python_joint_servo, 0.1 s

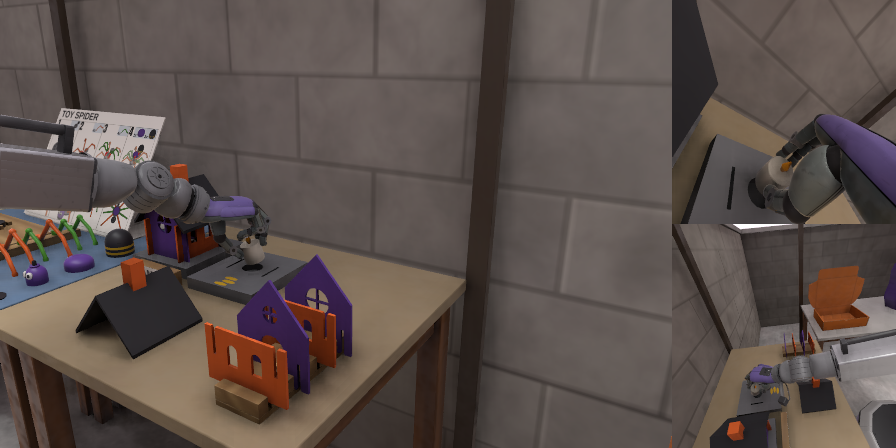R joints 33 75 219 -34 -18 39, 753 -484 848, 28 -28 -92, 65 -65 39, 32, tips 16 23 122, 21 71 123, 4 68 122, -9 32 78, -18 32 70. Torso joints 673. Base. Camera -149 -780 1192, 94 14 -31, 14 -99 -1
arm.servo_j([0.578, 1.304, 0.219, -0.596, -0.320, 0.675])
arm.gripper.move(0.032)
arm.move_thumb(0.016, 0.023, 0.122)
arm.move_index(0.021, 0.071, 0.123)
arm.move_middle(0.004, 0.068, 0.122)
arm.move_ring(-0.009, 0.032, 0.078)
arm.move_little(-0.018, 0.032, 0.070)
torso.move(0.673)
base.move(0.000, 0.000, 0.000)

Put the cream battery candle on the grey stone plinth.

arm.servo_j([0.578, 1.304, 0.219, -0.594, -0.321, 0.674])
arm.gripper.move(0.017)
arm.move_thumb(0.016, 0.032, 0.120)
arm.move_index(0.021, 0.068, 0.123)
arm.move_middle(0.005, 0.064, 0.121)
arm.move_little(-0.018, 0.033, 0.070)
